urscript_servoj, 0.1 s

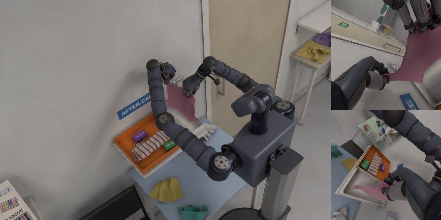R joints 83 15 -42 101 76 -99 -9, 496 1 608, 26 -6 -96, 19 98 -1, 1, tips 16 41 123, 20 57 125, 4 57 125, -13 53 122, -27 54 109. L joints 104 10 -74 43 110 -77 -69, 686 9 623, 40 -5 -91, 12 99 0, 0, tips 16 -43 123, 21 -57 125, 4 -56 125, -12 -52 121, -28 -55 109. Torso joints 880. Base. Camera -460 776 1763, 60 -37 -71, -63 -77 -13
servoj([1.4414, 0.2704, -0.7250, 1.7583, 1.3322, -1.7354, -0.1640]) # right
rq_move(252) # right
set_thumb([0.016, 0.041, 0.123]) # right
set_index([0.020, 0.057, 0.125]) # right
set_middle([0.004, 0.057, 0.125]) # right
set_ring([-0.013, 0.053, 0.122]) # right
set_little([-0.027, 0.054, 0.109]) # right
servoj([1.8213, 0.1799, -1.2843, 0.7577, 1.9122, -1.3403, -1.1996]) # left
rq_move(255) # left
set_thumb([0.016, -0.043, 0.123]) # left
set_index([0.021, -0.057, 0.125]) # left
set_middle([0.004, -0.056, 0.125]) # left
set_ring([-0.012, -0.052, 0.121]) # left
set_little([-0.028, -0.055, 0.109]) # left
set_torso([0.880])
set_base([0.000, 0.000, 0.0000])

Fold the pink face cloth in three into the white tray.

servoj([1.4662, 0.2769, -0.7389, 1.7183, 1.3970, -1.7195, -0.1533]) # right
rq_move(255) # right
set_thumb([0.016, 0.048, 0.120]) # right
set_index([0.020, 0.052, 0.123]) # right
set_middle([0.004, 0.055, 0.124]) # right
set_little([-0.027, 0.055, 0.109]) # right
servoj([1.8107, 0.1365, -1.2811, 0.6774, 1.9279, -1.3679, -1.2427]) # left
set_thumb([0.016, -0.048, 0.120]) # left
set_index([0.021, -0.052, 0.123]) # left
set_middle([0.004, -0.056, 0.124]) # left
set_base([0.000, 0.000, 0.0001])
